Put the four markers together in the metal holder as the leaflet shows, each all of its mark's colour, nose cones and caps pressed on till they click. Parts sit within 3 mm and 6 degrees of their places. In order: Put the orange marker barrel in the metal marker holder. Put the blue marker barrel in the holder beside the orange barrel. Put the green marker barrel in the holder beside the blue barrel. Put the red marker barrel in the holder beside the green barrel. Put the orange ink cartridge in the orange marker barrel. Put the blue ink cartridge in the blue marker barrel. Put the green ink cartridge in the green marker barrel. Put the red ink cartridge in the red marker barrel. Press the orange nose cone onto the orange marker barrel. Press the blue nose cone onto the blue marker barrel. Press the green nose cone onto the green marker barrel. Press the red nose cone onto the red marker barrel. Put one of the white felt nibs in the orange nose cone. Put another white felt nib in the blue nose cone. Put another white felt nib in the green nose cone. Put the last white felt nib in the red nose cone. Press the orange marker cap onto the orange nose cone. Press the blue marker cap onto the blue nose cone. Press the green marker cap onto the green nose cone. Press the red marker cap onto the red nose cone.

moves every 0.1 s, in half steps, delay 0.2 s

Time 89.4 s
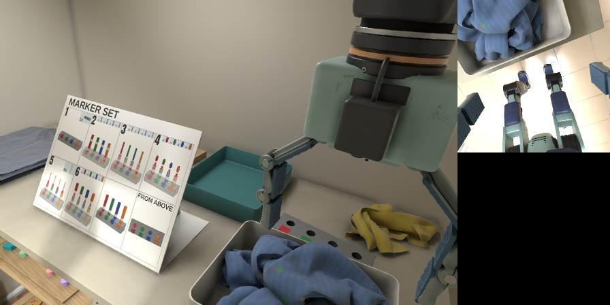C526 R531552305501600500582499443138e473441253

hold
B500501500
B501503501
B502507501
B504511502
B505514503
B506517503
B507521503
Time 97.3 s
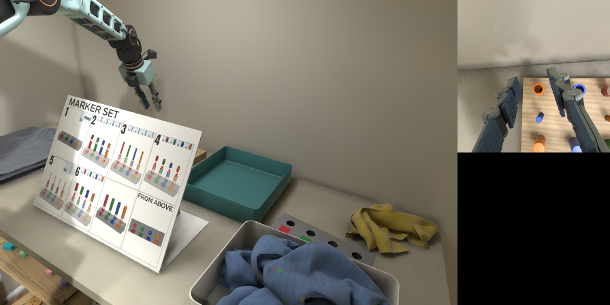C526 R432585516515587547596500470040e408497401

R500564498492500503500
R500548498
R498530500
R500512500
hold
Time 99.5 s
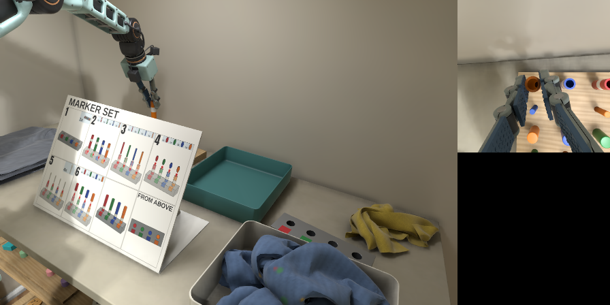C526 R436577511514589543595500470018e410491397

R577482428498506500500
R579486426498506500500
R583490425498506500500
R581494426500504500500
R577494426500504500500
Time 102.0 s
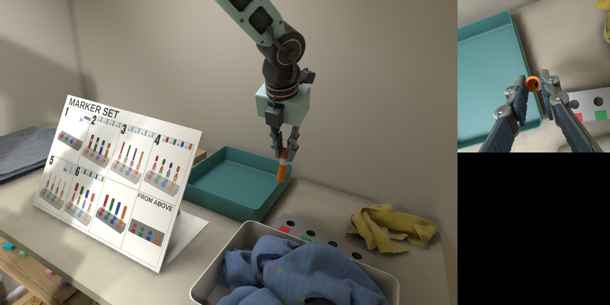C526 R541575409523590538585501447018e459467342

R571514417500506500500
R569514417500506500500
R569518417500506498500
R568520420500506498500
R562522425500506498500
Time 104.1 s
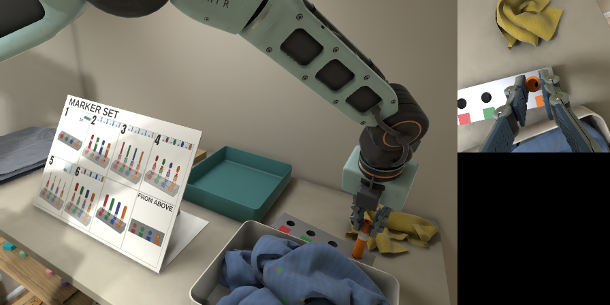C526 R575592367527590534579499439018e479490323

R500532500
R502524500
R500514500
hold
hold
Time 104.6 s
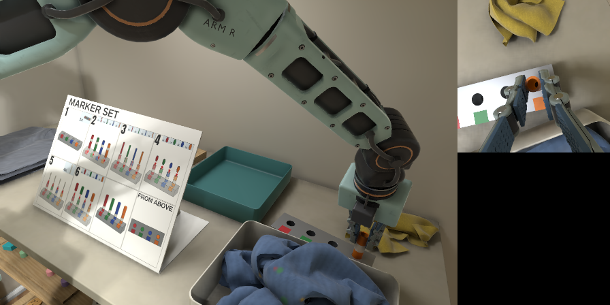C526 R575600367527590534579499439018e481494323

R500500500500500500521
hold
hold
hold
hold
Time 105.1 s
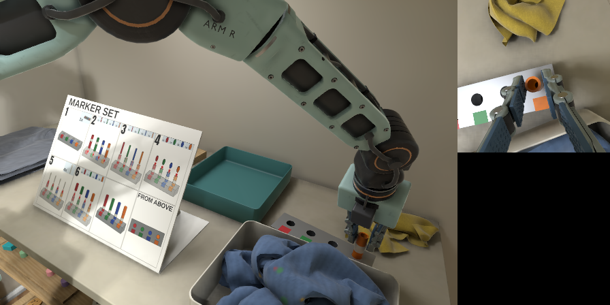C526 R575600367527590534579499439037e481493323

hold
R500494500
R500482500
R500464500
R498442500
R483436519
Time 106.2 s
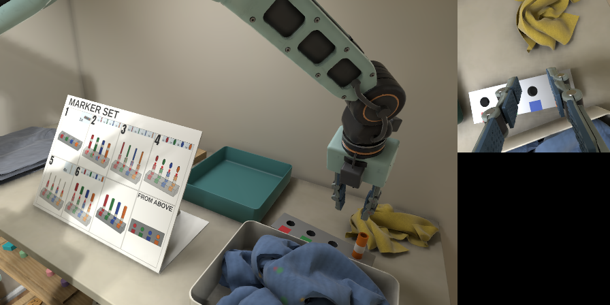C526 R565584378527590535581498441040e472478329

R429496585500494502500
R431498585500494500500
R431498583500494500500
R431500585500492502500
R433500582e468488550
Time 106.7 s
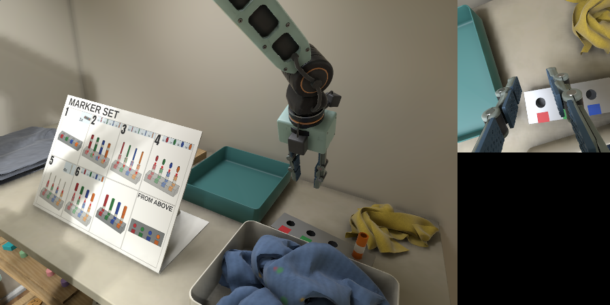C526 R546582401525590537584498446040e464471340

R431502583500494502500
R429500583500494500500
R428502581500494500500
R426502581500494500500
R426504581500494500500
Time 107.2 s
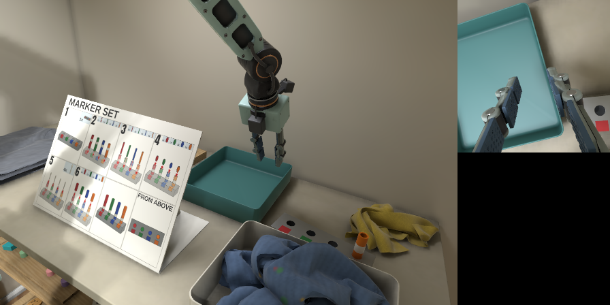C526 R527582424523590538587499451040e455469353

R428504579500494500500
R426504579500494502500
R424504580500494502500
R422506578500494500500
R423506576500494500500
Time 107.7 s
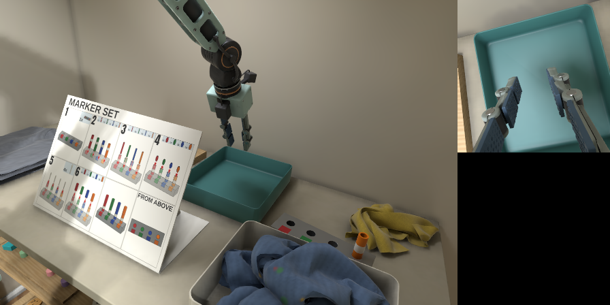C526 R507583446520590539590500456040e445470366

R423504576500494500500
R422506576500494500500
R422506576500494500500
R422506578502494500500
R422508576500494500500
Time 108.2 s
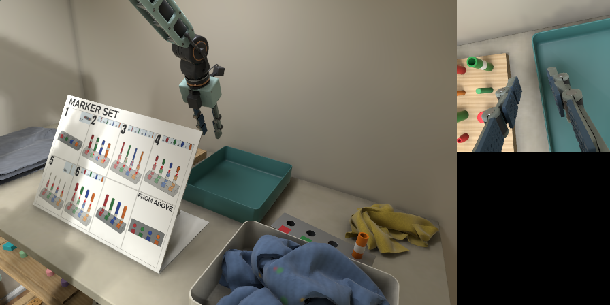C526 R486585467517590540592500461040e434473378

R421508574500494500500
R421508574502494500500
R421508574502494500500
R423508574500494500500
R426510569500492500500
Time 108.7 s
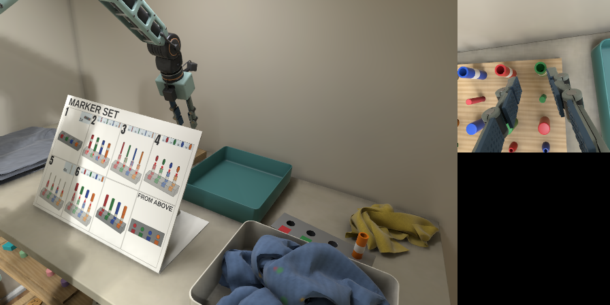C526 R464587488515590541594500466040e423482390

R433510562502492500500
R449508547
R467508532
R481506517
hold
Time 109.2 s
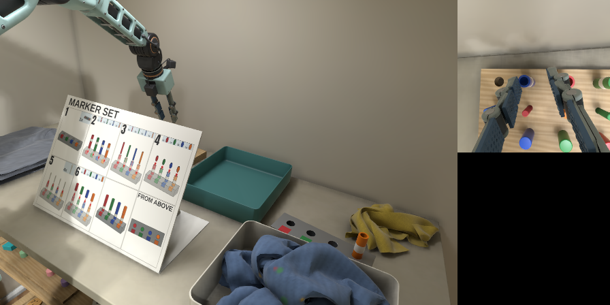C526 R447590505513590542596500471040e415493398

hold
hold
R500500502
hold
hold
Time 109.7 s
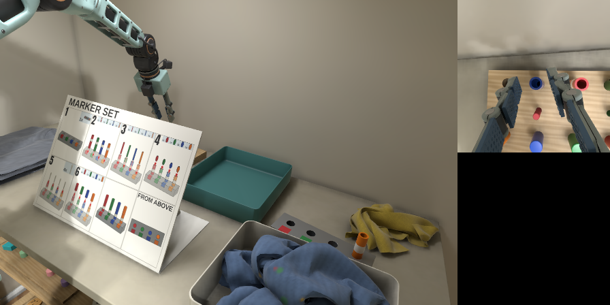C526 R445590506513590542596500471040e415493398

R500514500
R500528500
R500538502
R500538500
R500528500
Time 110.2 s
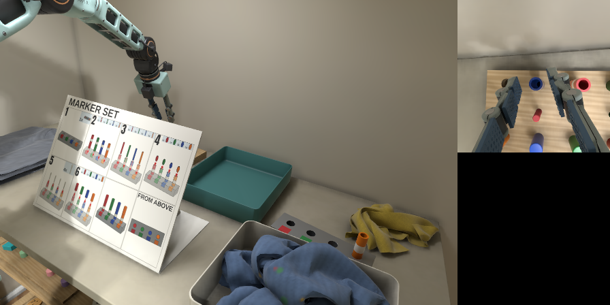C526 R445594506513590542596500471040e415497399

R500518500
R500508500
hold
hold
hold
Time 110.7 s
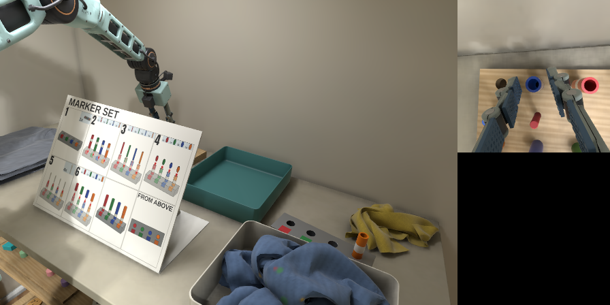C526 R445600506513590542596500471040e415499400

R500500500500500500474
hold
hold
hold
hold
hold
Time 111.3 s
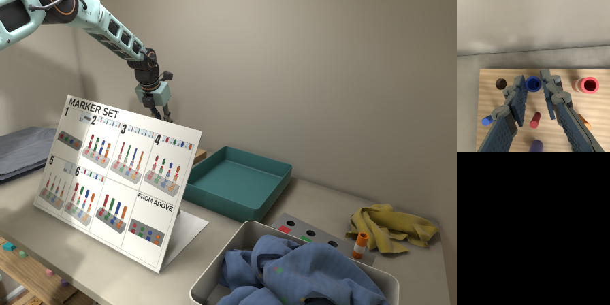C526 R445600506513590542596500471018e415499400

R500492500
R500478500
R500456500
R500434500
R507418493
R521412480500504500500
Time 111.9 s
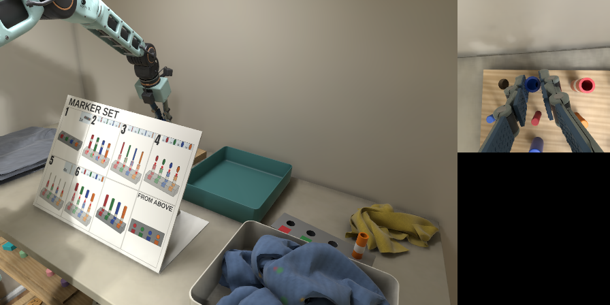C526 R445593506513590542596500471018e415494398

R541426465500506500500
R562450449498506500500
R577472436498506500500
R579482430498506500500
R578486430500506500500
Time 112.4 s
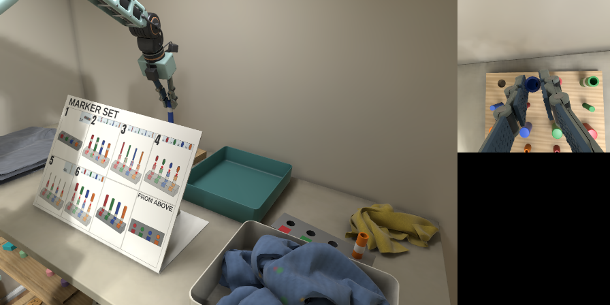C526 R456574497515590542594500467018e419479389

R579490428500506500500
R577494426498506500500
R579496426498506500500
R577498428498506500500
R577500426500506500500e531482464
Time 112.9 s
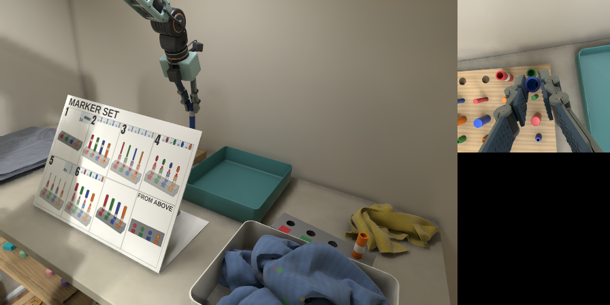C526 R478571477517590541592500462018e429470377

R575500425500506500500
R574502423498506500500
R575502425498506500500
R574506423500506500500
R574504421500506500500
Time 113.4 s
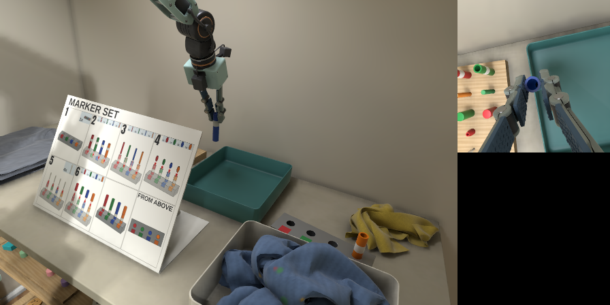C526 R498571457519590539590500457018e438466367

R572506421500506500500
R570508421500506500500
R570508419500506500500
R569508417500506500500
R570510419500506500500
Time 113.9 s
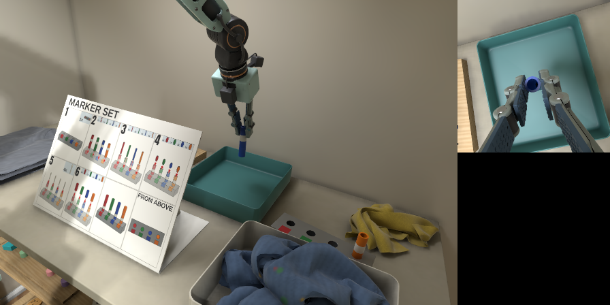C526 R518573435522590538587500452018e448465356

R570512419498506500500
R567510418500506500500
R565512418500506498500
R565514416500506498500
R565516416500506500500
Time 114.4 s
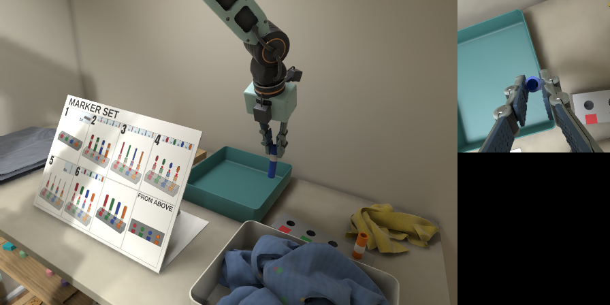C526 R537576412524590537585500447018e458467345

R565516416500506500500
R563520416500506498500
R561522415500506498500
R556526422500506500500
R548528433500506500500
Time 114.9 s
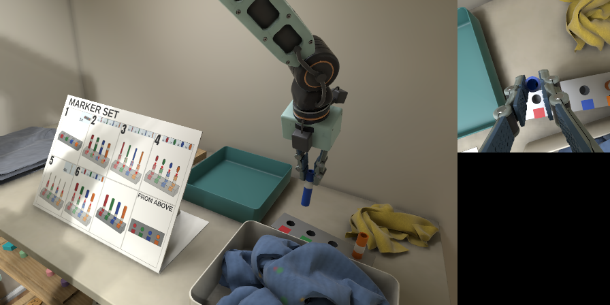C526 R553580391526590536582499443018e465472336

R536528449500506498500
R521524468
R510516486
R503508495
hold
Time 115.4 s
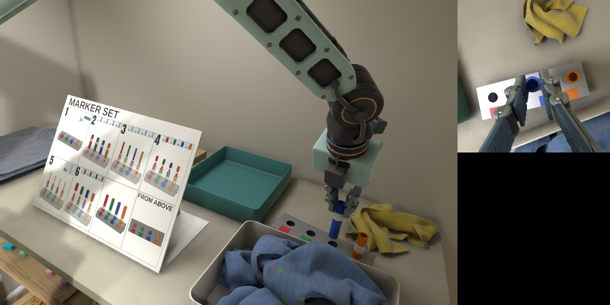C526 R564588375527590535579499439018e473479329

hold
hold
R500506500500500502500
R500514500502500502500
R502520500
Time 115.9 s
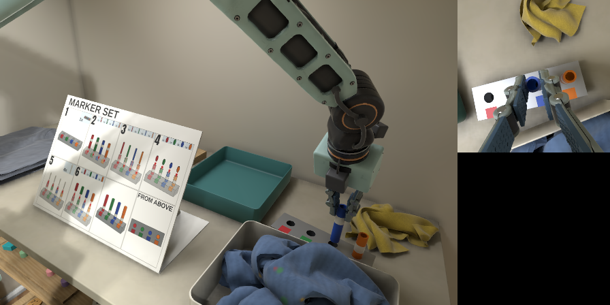C526 R564589374527590534579499439018e473480328

R502524500
R500530500
R500536500
R500532500
R500524500
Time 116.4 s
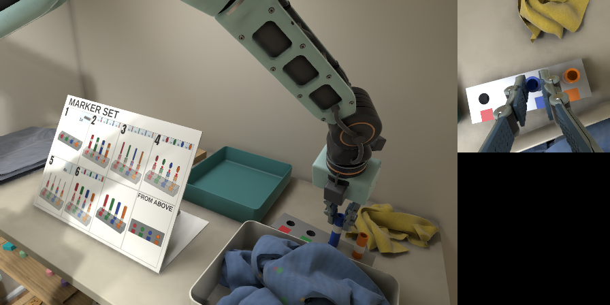C526 R564595374527590535579500439018e475483328

R500512500
hold
hold
R500500500
R500500500500500500521
hold
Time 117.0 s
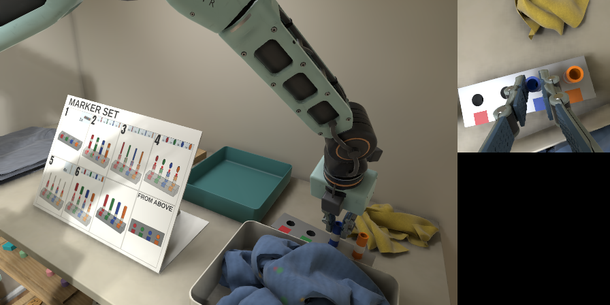C526 R564600374527590535579500439018e477486328

hold
hold
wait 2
R500498500
R500490500
R500476500
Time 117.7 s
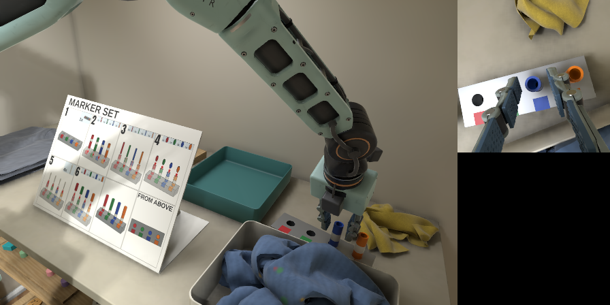C526 R564600374527590535579500439040e477486328

R500454500
R495440507
R475446535500496502500
R456462564500492502500
R445478580498492500500
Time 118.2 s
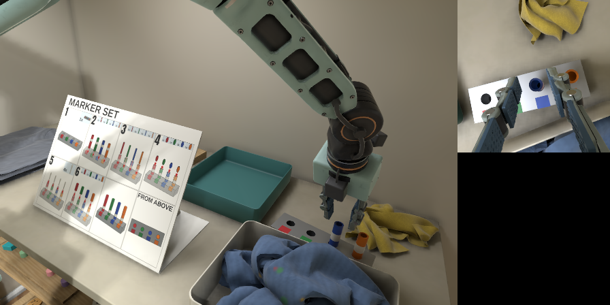C526 R564589375527589535579500439040e472479329

R441486583498494500500
R441490585500494500500
R441494585500492500500
R439496583500492500500
R437498584500492500500
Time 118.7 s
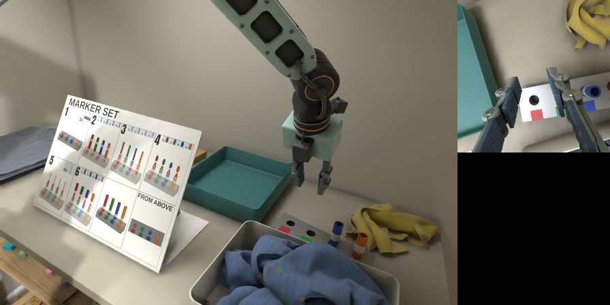C526 R550584395525590537583500444040e466473338

R437496584500492500500
R437498584500492500500
R437500584500492502500
R437500582500492502500
R438500579500494500500
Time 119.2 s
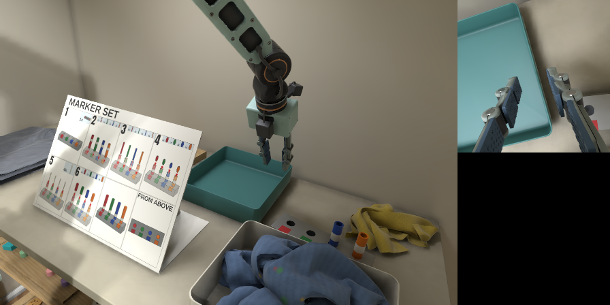C526 R531583421522590538587500451040e457470351

R435500582502494500500e466500548
R435502582502492500500
R434504578500492500500
R434504578500492500500
R434504578500492500500
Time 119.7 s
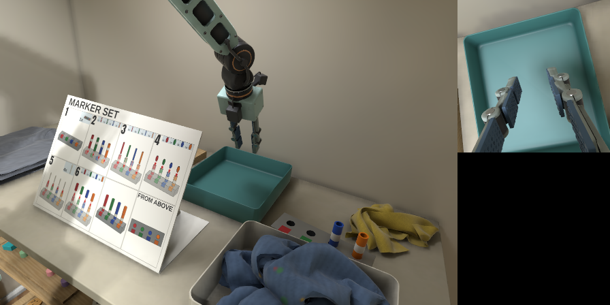C526 R514583443519590540590500457040e449471364

R432504580500492500500
R432506578500494500500
R432508576500494500500
R430508577500492500500
R431508574500492500500
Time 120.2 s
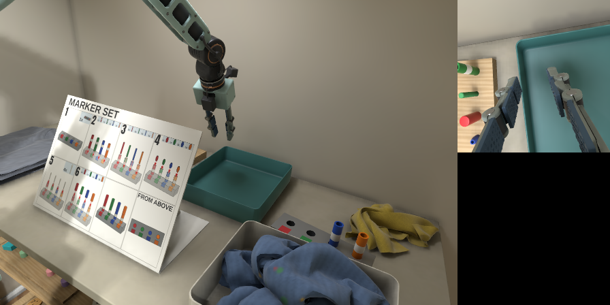C526 R495585465516590541593500463040e440476377

R432510576502492500500
R438514565502494500500
R448514555502494500500
R466514538
R479514522500498500500
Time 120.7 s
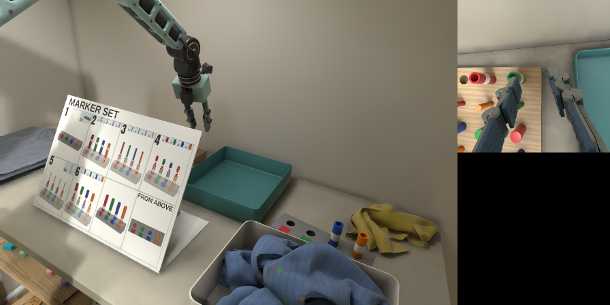C526 R477588484513590542595500470040e432483387

R489508510
hold
R500500500
hold
R500502500
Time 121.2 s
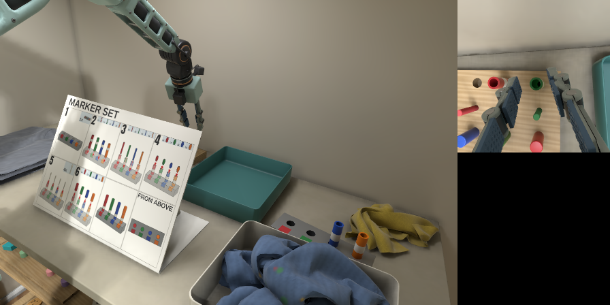C526 R473590489513590542596500471040e430486389

R500514500
R500528502
R502536502
R502538500500500498500
R500528498
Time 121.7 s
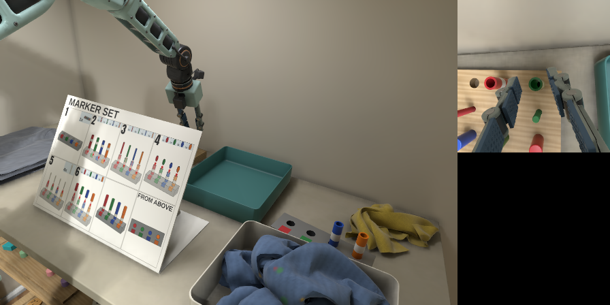C526 R473595489513590542596500471040e431489390

R498518500
R500508500
hold
hold
hold
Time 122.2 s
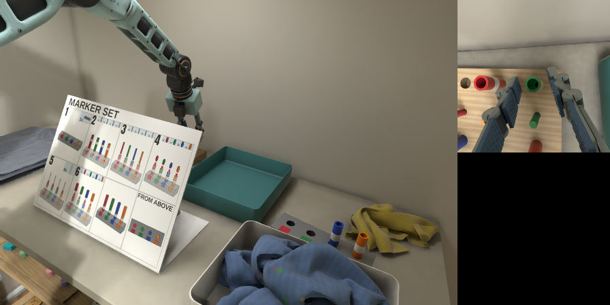C526 R474600489513590542596499471040e431491392

R500500500500500500474
hold
hold
hold
hold
hold
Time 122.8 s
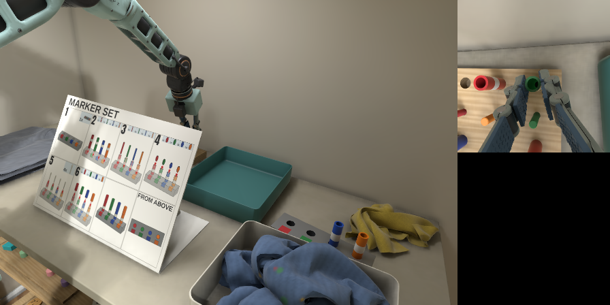C526 R474600489513590542596499471018e432491391

R500492500
R500478500
R500454500
R500434500
R510422488500502500500
R527424467500506500500
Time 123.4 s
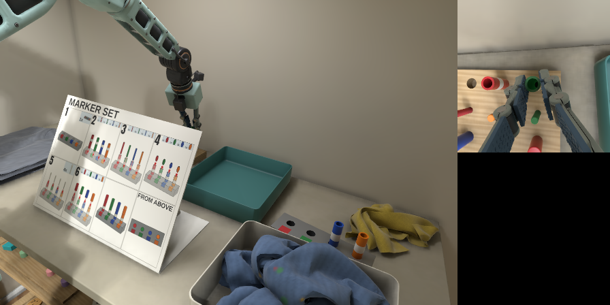C526 R474591489513590542596499471018e430486389

R548436447500508502500
R562456433498508502500
R568474424498506500500
R568484422500506500500
R570488419500508500500
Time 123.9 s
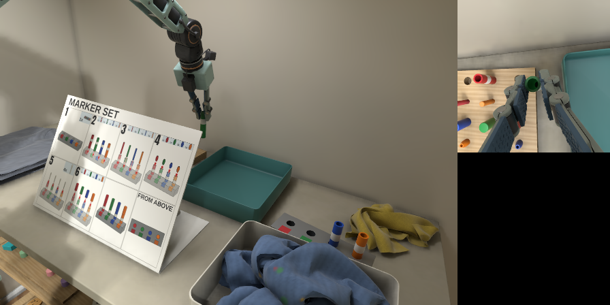C526 R487576474516590541594500465018e434473378

R569492417498508500500
R567496418498508500500
R567498418500508500500
R569500415500508500500
R567502416500508500500
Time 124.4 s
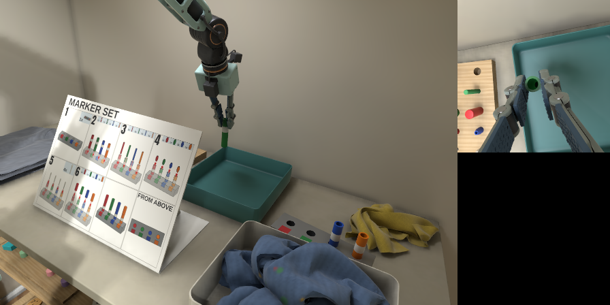C526 R505574451519590540591500458018e442467365

R565504416498508500500
R567506414498508500500e524496463
R563506414500508500500e524498463
R563508414500508500500e526498461
R562510412500508500500
